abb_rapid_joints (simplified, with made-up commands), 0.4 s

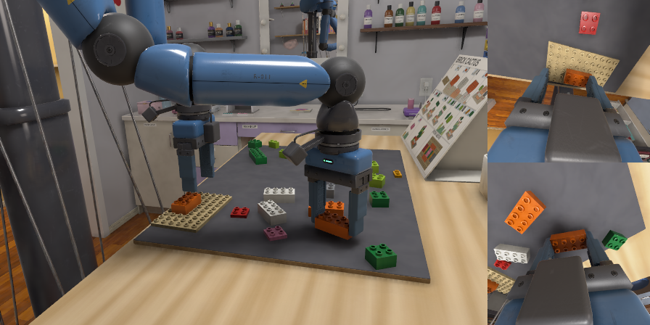R joints -21 24 61 0 -85 -40, 529 -40 39, 1 0 -100, 88 -48 1, 62. L joints -45 -15 114 1 -99 46, 252 27 71, 0 -1 -100, 0 -100 1, 75. Torso joints 832. Base. Camera 576 -623 321, -32 90 -29, 95 32 -5
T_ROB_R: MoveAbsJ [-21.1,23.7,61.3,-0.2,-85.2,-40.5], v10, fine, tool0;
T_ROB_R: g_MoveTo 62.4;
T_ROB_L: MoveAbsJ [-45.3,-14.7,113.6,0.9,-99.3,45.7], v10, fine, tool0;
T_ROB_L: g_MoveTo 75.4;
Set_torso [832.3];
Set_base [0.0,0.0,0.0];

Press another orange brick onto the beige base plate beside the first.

T_ROB_R: MoveAbsJ [-26.9,10.0,85.2,0.1,-95.6,-13.1], v300, fine, tool0;
T_ROB_R: g_MoveTo 52.7;
T_ROB_L: MoveAbsJ [-23.7,-15.2,114.8,0.0,-100.3,40.1], v300, fine, tool0;
Set_base [0.0,-0.2,0.0];
